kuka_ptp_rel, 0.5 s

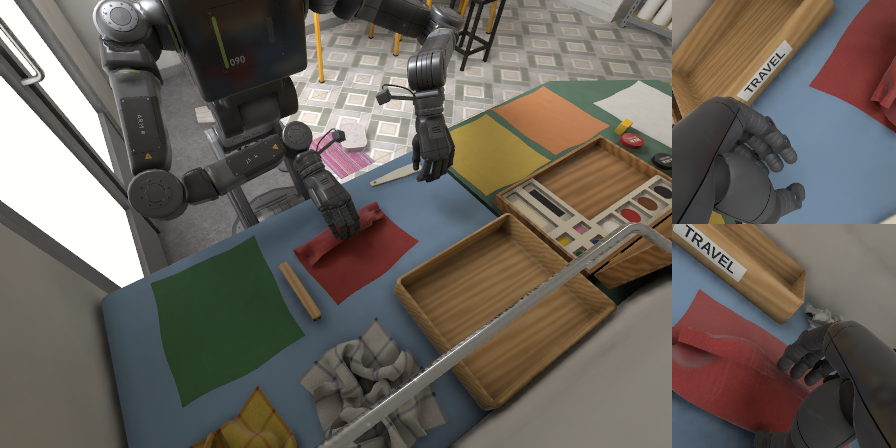R joints 57 19 -90 113 -5 -91 88, 451 17 33, 37 2 -93, 93 5 37, 58, tips 15 11 124, 21 83 125, 4 83 125, -13 84 122, -28 86 109. L joints 51 58 -52 120 52 -75 39, 452 231 92, -9 2 -100, -96 25 9, 18, tips 15 -30 124, 21 -63 125, 4 -63 125, -12 -63 122, -28 -66 109. Torso joints 266. Base. Camera 824 -219 663, -50 28 -82, 52 85 -2

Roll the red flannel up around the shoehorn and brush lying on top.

R: PTP_REL {A1 0.78, A2 -0.43, A3 3.43, A4 -2.49, A5 8.61, A6 1.40, A7 -3.45}
R: GRIP(57.6)
L: GRIP(18.2)
